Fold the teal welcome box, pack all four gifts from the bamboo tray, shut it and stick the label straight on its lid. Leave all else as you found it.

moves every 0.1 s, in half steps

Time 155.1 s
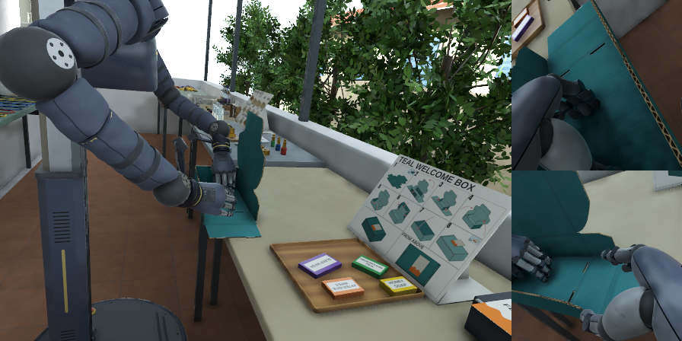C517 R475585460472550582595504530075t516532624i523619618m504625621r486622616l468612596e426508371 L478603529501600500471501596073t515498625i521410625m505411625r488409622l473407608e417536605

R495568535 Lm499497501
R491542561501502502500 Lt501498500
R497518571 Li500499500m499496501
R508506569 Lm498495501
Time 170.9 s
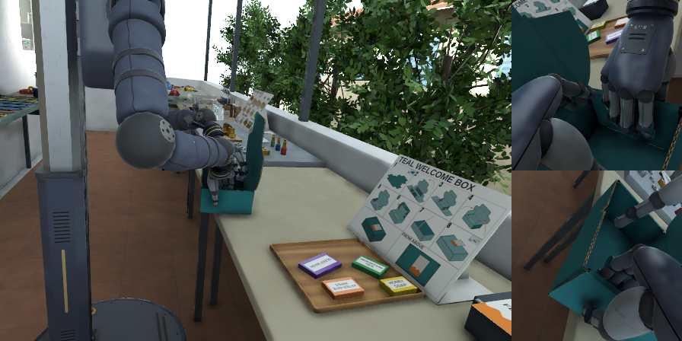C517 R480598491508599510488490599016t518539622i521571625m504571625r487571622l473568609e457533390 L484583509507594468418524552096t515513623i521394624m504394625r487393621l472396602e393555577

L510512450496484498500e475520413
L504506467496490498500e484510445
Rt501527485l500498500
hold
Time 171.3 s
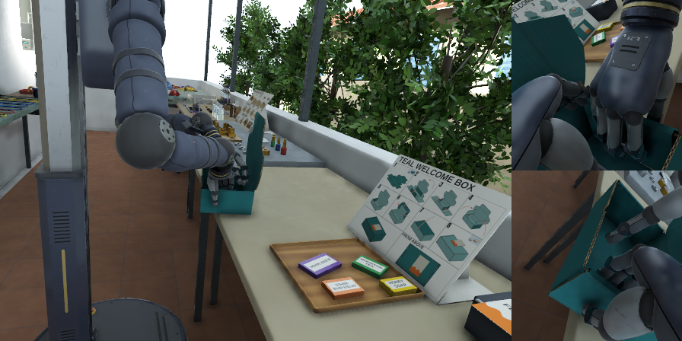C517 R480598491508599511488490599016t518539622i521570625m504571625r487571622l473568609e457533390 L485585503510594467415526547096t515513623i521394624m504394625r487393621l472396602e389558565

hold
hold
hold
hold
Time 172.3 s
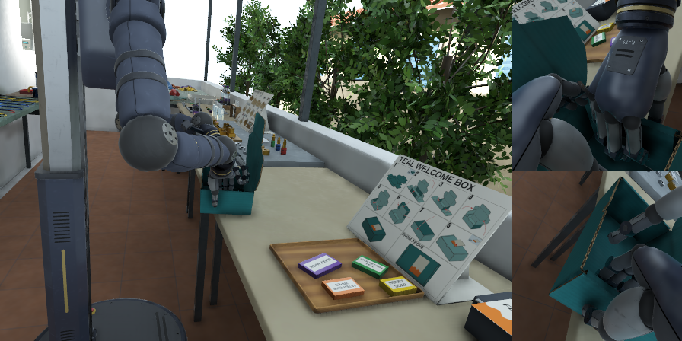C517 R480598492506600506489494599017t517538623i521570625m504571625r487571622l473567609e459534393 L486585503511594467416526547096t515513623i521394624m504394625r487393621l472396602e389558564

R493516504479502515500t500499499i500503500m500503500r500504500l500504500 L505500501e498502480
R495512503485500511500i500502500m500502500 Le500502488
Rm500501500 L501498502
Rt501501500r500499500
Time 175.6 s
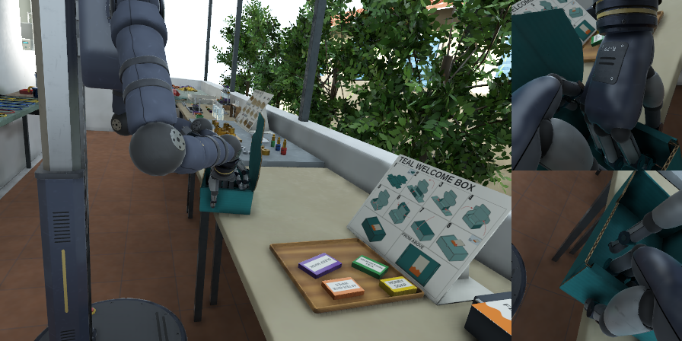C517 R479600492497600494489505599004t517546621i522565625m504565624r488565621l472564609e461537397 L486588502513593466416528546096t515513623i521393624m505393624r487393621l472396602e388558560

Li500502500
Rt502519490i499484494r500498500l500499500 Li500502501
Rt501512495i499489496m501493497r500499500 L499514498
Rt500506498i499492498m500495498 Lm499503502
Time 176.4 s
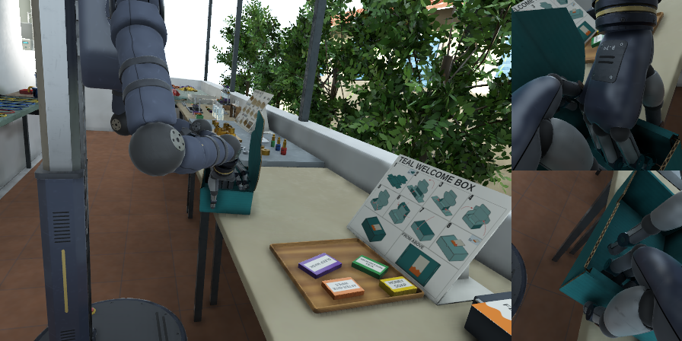C517 R479600492497600494489505599007t516542623i521564625m504564624r488565621l473563609e461538397 L487589501513593465416530546096t515513623i521394624m506392625r487393621l472396602e388558560

Rt500501500i500499500 Li501502501
Rt500501500m500501500 L498522501m496505502
Rt500501500 L500522500
Rm500500501 L498524501m496506502
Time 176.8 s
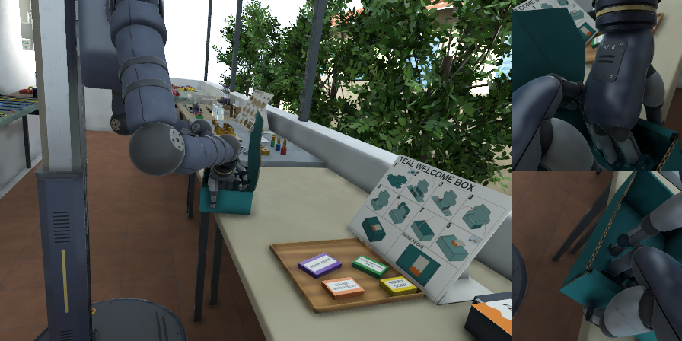C517 R478600492497600494489505599008t516541623i521564625m504565624r488565621l473563609e461538397 L487589501514592465417530546096t515513623i522394624m505392625r487393621l472396602e387558560

Rr500501500 Lm496506502
R504498500 Lm496507502
Rt501501500l500499500
Li500503501m496507502
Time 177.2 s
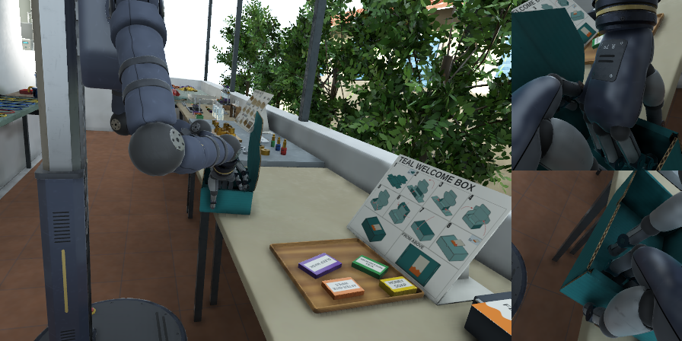C517 R478600492497600494489505599008t516541623i521564625m504564625r488566621l473562609e461538397 L487589501515592465417531546096t515513623i522394624m505392625r487393621l472396602e387558560

Rt501504499 L498518501m496507502
Rt502515493i500494498m500496498r500499500 L497496502e509500499
Rt503526487i499487496m500493497r500497500 L492472507m497507502e505500504
Rt504529484i499484495m501492497r500497499 L482448524500504504500e492496518
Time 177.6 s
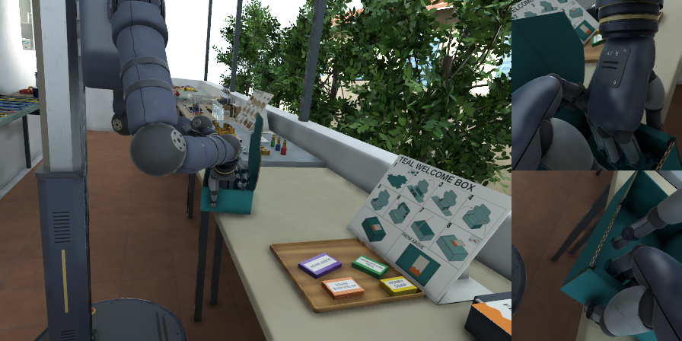C517 R479600492498600495489505599004t517545622i520564625m504564625r488564621l473562609e461538397 L486585503511593466416527547096t515513623i521396625m501399627r487393621l472396602e388558561

Rt504527485r500497499l500498499 L469434546495506499500m501498499e471494517
Ri500483494m501491496r500497499l500497499 L455440570488510495500i500499499m502495498e447490508
R501500502r500498500l500498500 L446448587484512493500e436484521
R524502509500498500500m500491497 L445452597483512491500i500496498m502497499e437474559
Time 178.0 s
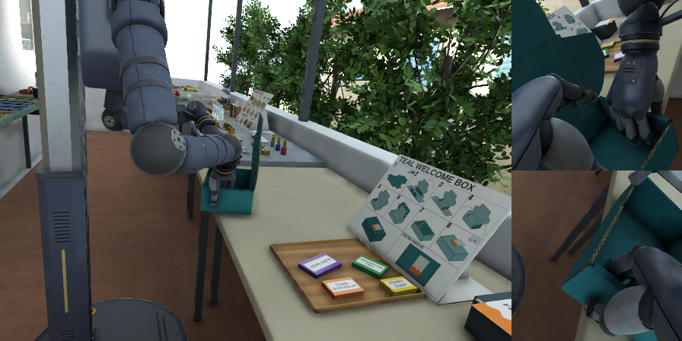C517 R480600492497600495489505599003t518545622i521564625m505563624r488563621l473561609e461537397 L476572518513589457421535550096t515512623i521399626m503394625r487393621l472396602e378556564

R547502517500494500500 L448456602483510491500m501499500
R559500521500492500500 L455464607482506492500
R560500523500492500500 L461474613479502491500e445450580
R559500521500492500500 L465482615479498491500
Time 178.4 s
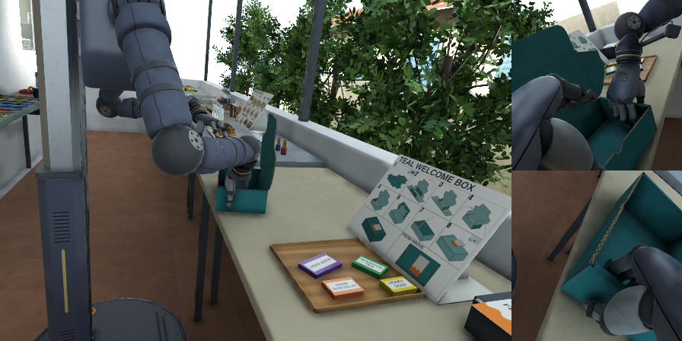C517 R492600497497600495483505598003t518545622i521564625m504563625r488563621l473560609e468539403 L466565540517582445425547547096t515512623i521399626m504394625r487393621l472396602e365547581

R558500520500492500500 L470486619480494493500
R559500519500492500500 L472490620478492494500
R560500520500492500500 L476492611478492494500e480486505
R560500520497492499500 L486496571486494496500
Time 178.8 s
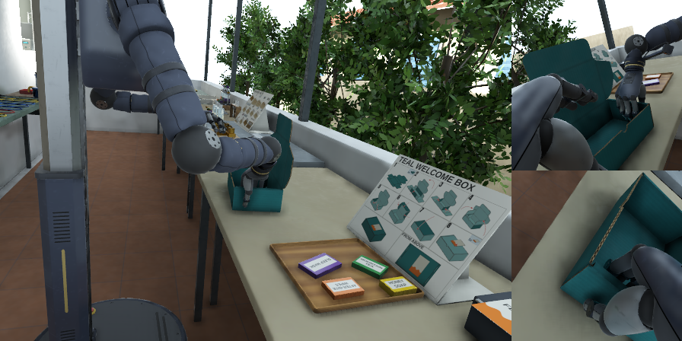C517 R505600501497600495477505597003t518545622i521564625m504563625r488563621l473560609e475539412 L461562563524571434426557535096t515512623i521399626m504394625r487393621l472396602e358541587

R558500520497492499500t502526485r500498500 L495500528
R558500520500492500500 L500502504
R559500519500492500500 L502500499500500500500
R560500520500492500500
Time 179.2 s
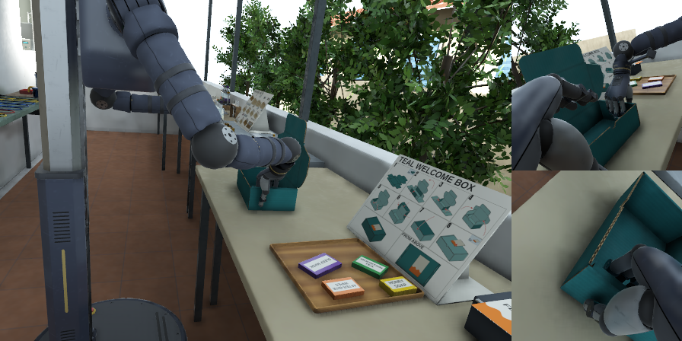C517 R516600504498600494471505596003t518545622i521564625m504563625r487562621l473560609e483539421 L461562565524571434426557534096t515512623i521399626m504394625r487393621l472396602e357541587

R559500521499492498500i499482494r500497499
R559498521499494498500
R559498521500494500500
R559500521500492500500
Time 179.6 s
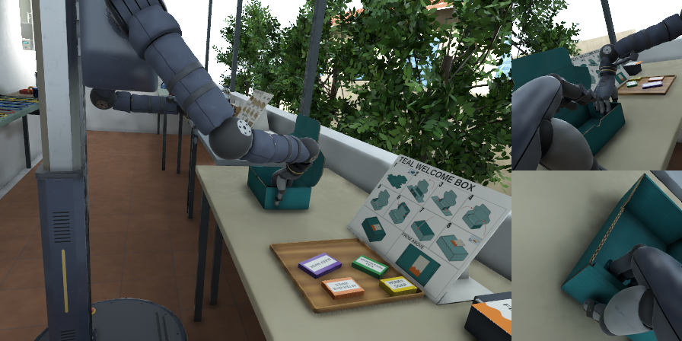C517 R530600510498600494465505594003t518545622i520564625m504563625r487562621l473560609e490536433 L461562565524571434426558534096t515512623i521399626m504394625r487393621l472396602e357541587

R555500519499492498500
R535500512
hold
hold
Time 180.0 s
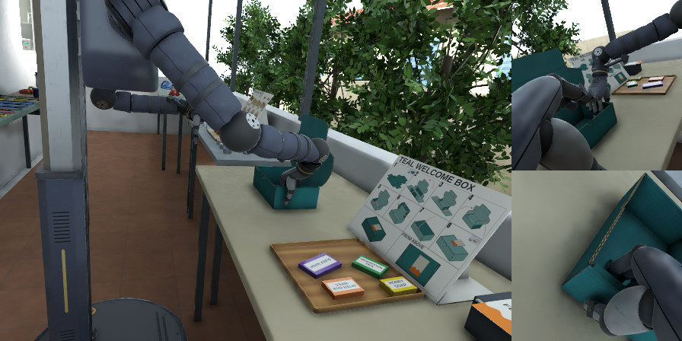C517 R536600512498600494462505593003t518545622i520564625m504563625r487561621l473560609e494534441 L461562565524571434426557534096t515512623i521399626m504394625r487393621l472396602e357541587

hold
hold
R500500500500500500500
L501502502
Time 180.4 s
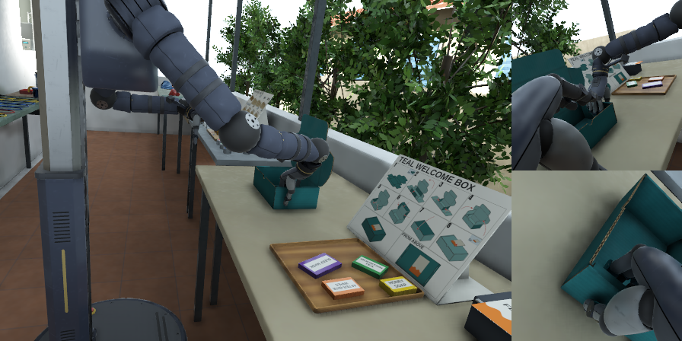C517 R536600512498600494462505593003t518545622i520564625m504563625r487561621l473560609e494534441 L461562565524571434426557534096t515512623i521399626m504394625r487393621l472396602e357541587

hold
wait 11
Rt501522489i500486495m500494498
Rt500509496i500494498m500498499r500499500
Rt500499500i500501500m500501500r500501500l500501500
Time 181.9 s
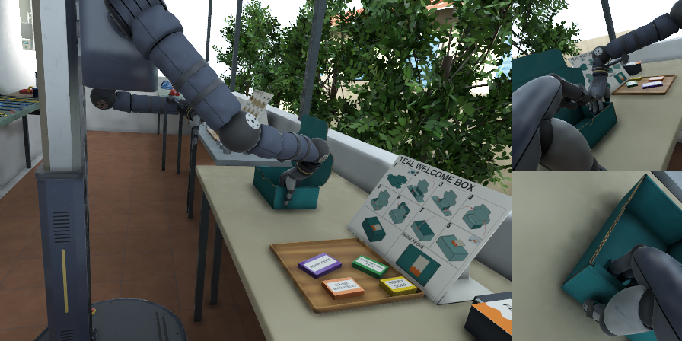C517 R536600512498600494462505593004t517544622i520564625m504563625r487561621l473560609e494534441 L461562565524571434426558534096t515512623i521399626m504394625r487393621l472396602e358541587

Rt500498500i500502500m500502500r500502500l500502500
Rt500497500i500503500m500503500r500504500l500504500
Rt500497500i500504500m500504500r500505500l500505500
Rt499483501i500510500m500511500r500511500l500513500
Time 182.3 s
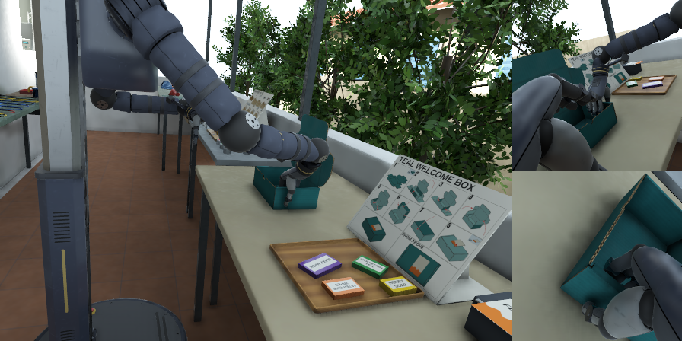C517 R536600512499600494463505593011t517541623i520568625m504567625r487566621l473564609e494534441 L461562565524571434426558534096t515512623i521399626m504394625r487393621l472396602e358541587

Rt498478501i500512500m500513500r500512501l499515500
Rt498481501i500507500m500508500
Ri500501500m500502500l500505500
hold
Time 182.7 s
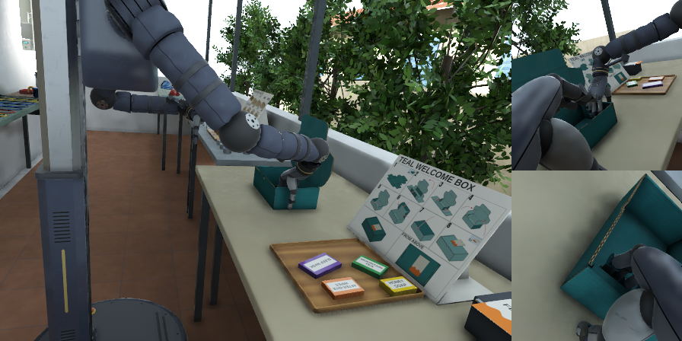C517 R536600512499600494463505593044t515518624i520577625m504578625r487577622l472579609e494534441 L461562565524571434426558534096t515512623i521399626m504394625r487393621l472396602e358541587

Rt500498500
hold
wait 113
R502462499t500496500i501504500m500503500r500504500l500504500 L523474508499488487500
R502424499t500488500i501512500m500512500r500512500l500509500 L547448517497478471500
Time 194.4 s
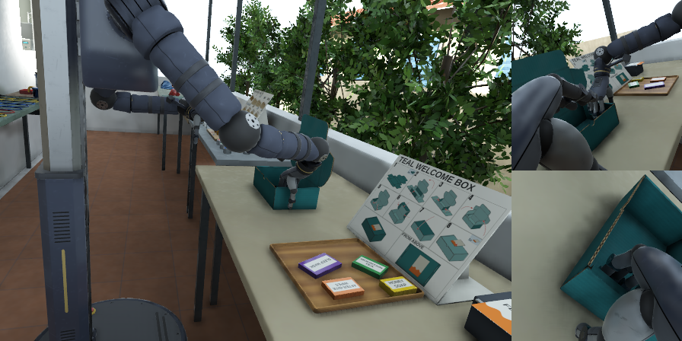C517 R536597512498600494463505593046t515516624i521578625m504578625r487578622l473580609e495533439 L463560566529570435427560532096t515512623i521399626m504394625r487393621l472396602e358541586

R498406497m500511500 L556438521495472468500
R489412488504502502500 L555438523495470468500
R465432460517510509500l500502500 L552440530497466471500
R437456428529516518500l500502499 L551444535495464475500e524528454
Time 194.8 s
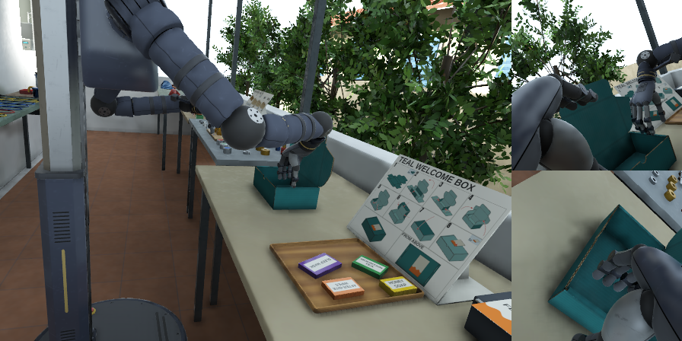C517 R533579509497600499465500594068t515505624i521589625m504589625r487589622l473589609e495530428 L476547572558558442437576514096t515512623i521399626m504394625r487393621l472396602e362547578

R420472405536520523500l500502499 L545446538495462480500e528526456
R415478401539522524500 L543452542497460483500
R418480406539522524500 L538462550497458490500
R433476421542526520500 L533476557496456498500
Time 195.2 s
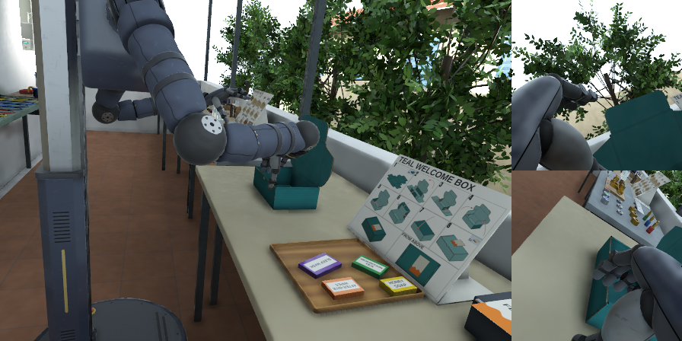C517 R515573490483595528482469593069t515505624i521589625m504589625r487589622l473588610e475532400 L486536581578549461445584495096t515512623i521399626m504394625r487393621l472396602e367551570

R484464465542534508500 L525492559497458506500
R541452511539544496500 L518504554496460514500e493494511
R578446535538550490500 L511516547498462520500e502504487
R592446539535552489500 L505528541501466525500e530524444
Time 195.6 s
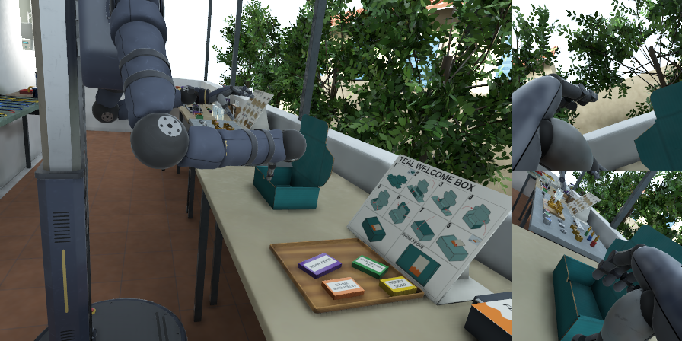C517 R518564489493584554505446584069t515505624i521589625m504589625r487589622l473587610e462534394 L490536593582553481443580479096t515512623i521399626m504394625r487393621l472396602e367551571

R598444526533554490500 L497538534502470531500e550532415
R601444511532556491500 L487546526500474537500e554526418
R599448496529558495500 L478550517501480538500
R596454486526560497500e487528533 L471554514501484541500
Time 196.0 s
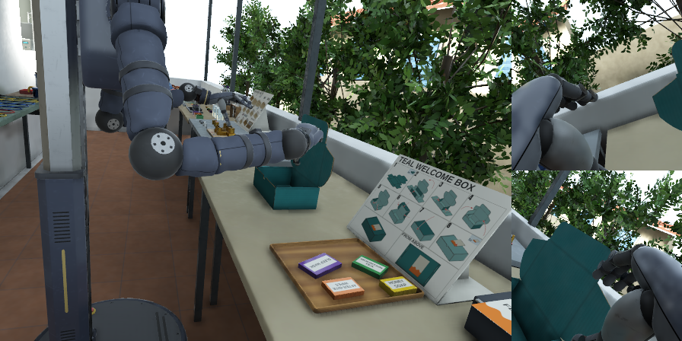C517 R540552494523568570529427561069t515505624i521589625m504589625r487589622l473587610e459541401 L489545600570571497432565466096t515512623i521399626m504394625r487393621l472396602e376556555

R593458476523562500500 L467554507502488543500
R591464470522560501500 L467552503502490540500
R574474464518552503500e558428441 L478532499501494525500
R553490456515544505500e569406428 L492510498
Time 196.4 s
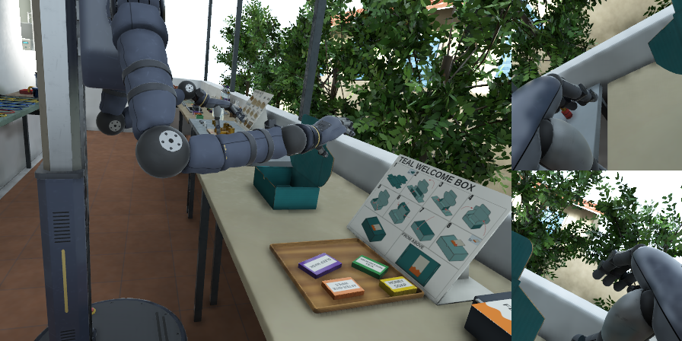C517 R560542489552557564550419531069t515505624i521589625m504589625r487589622l473587610e464536398 L481557601547588503420544460096t515512623i521399626m504394625r487393621l472396602e379557551

R547502445510544510500e549428453
R548506442511548515500e529462483 L500500500501502502500
R548510435510554517500e521480497 L499500503
R541522428510558522500e515492503
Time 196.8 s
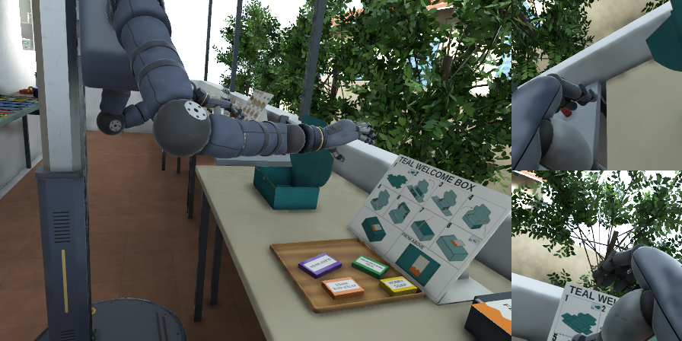C517 R572542474568557546564423500069t515505624i521589625m504589625r487589622l473587610e472526392 L481557601545589503418542461096t515512623i521399626m504394625r487393621l472396602e379557551

R533532421509558527500
R515542422507556533500
R499552427505554536500
R485558435502550540500
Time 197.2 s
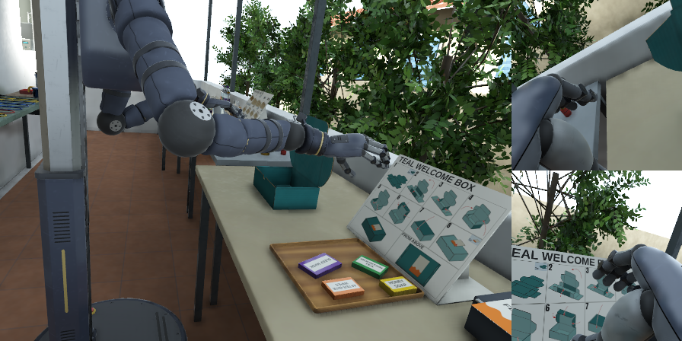C517 R576552457567570522573440467069t515505624i521589625m504589625r487589622l473587610e473526393 L481557601545589503418542461096t515512623i521399626m504394625r487393621l472396602e379557552

R475562441503548542500
R460564447504544546500e504512514
R446566455501542550500e504510514
R432562466501538553500e502512515
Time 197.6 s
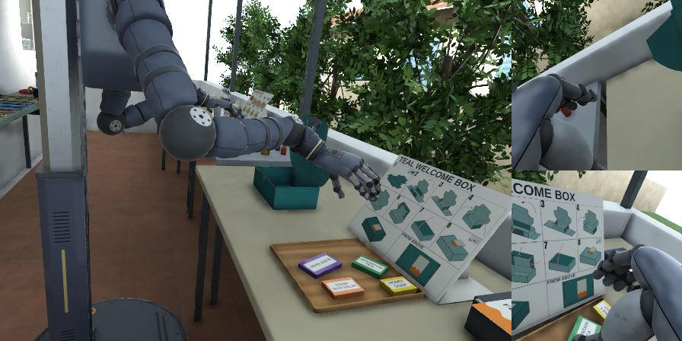C517 R567566445545589505573466441069t515505624i521589625m504589625r487589622l473587610e474529396 L481557601545589503418542461096t515512623i521399626m504394625r487393621l472396602e379557552

R421558472502534555500e500514516
R412554479501532557500e501514513
R410550485501528557500e505508513
R442530492501518538500e505504509
